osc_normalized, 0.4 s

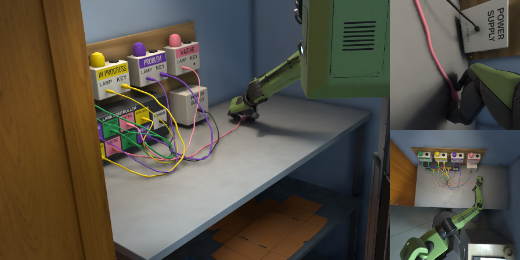R 254 -772 824, -24 -62 -75, 93 -36 0, 13, tips 17 28 106, 17 67 108, 6 43 75, -10 40 66. Base. Camera 250 973 1455, 11 -93 -36, -99 -9 -6

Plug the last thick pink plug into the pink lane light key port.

[0.002, 0.002, -0.010, 0.000, 0.000, 0.000, 0.80, 0.000, 0.026, -0.001, -0.003, -0.033, 0.003, 0.000, 0.000, 0.000, 0.000, 0.000, 0.000, 0.000, 0.000, 0.000]
